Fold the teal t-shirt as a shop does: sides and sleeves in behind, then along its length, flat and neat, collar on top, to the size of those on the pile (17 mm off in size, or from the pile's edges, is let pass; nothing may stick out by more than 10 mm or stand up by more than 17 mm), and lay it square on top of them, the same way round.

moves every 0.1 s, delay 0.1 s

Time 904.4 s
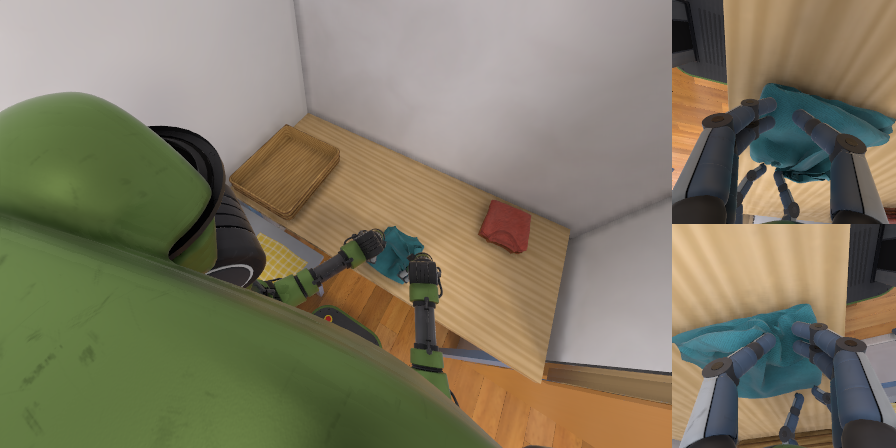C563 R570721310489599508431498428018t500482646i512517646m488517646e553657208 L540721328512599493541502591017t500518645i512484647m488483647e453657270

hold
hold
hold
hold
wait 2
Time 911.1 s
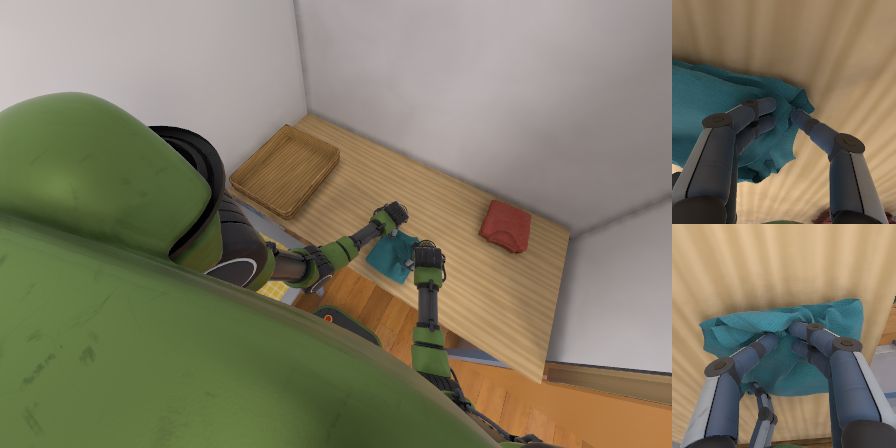C563 R577722321492599506437500422011t500485645i512513647m488514647e555657220 L565726357509599494548501588014t500515645i512484647m488484646e484653293

Rt500505500i500494500m500495500 Lt500495500i500506500m500505500
Rt500505500i500494500m500495500 Lt500495500m500505500
Rt500505500i500494500m500495500 Lt500495500i500506500m500505500
Rt500505500i500494500m500495500 Lt500495500i500506500m500505500
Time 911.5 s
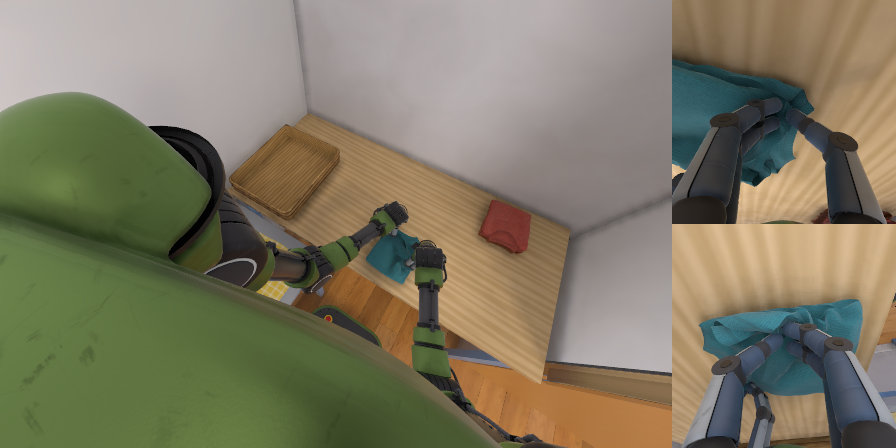C563 R577722321491599506437499422000t500492646i512506647m488508647e555657220 L565726357509599494548501588003t500510646i512490647m488490647e484653293

Rt500505500m500495500 Lt500494500i500506500m500506500
Rt500506500i500495499m500494500 Lt500493499i500507499m500506499
Rt500507497i500492497m500495498 L499499499t500497499i500508499m500507499
R500497500t500516491i500485492m500488494 L499497499t500496499i500503499
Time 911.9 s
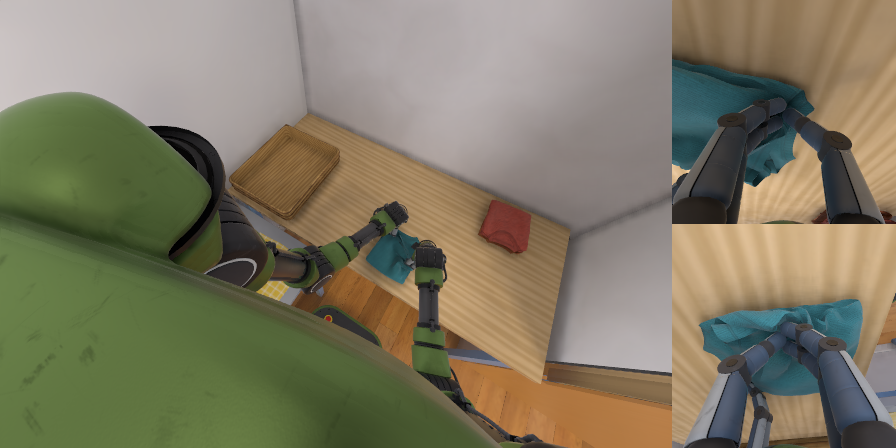C563 R577722321491599506437499422000t500494647i512505649m488504648e555657220 L565726357509599494548501588000t500507647i512494648m488492648e484653293

R501495501t500524485i500479488m500482490 L498494498t500488494i500509496m500510496
R502492503t500524485i500478488m500481490 L498491498t500478489i500515492m500516492
R503491504 L497489498t500473484i500519489m500521489
R504492505 L497489498
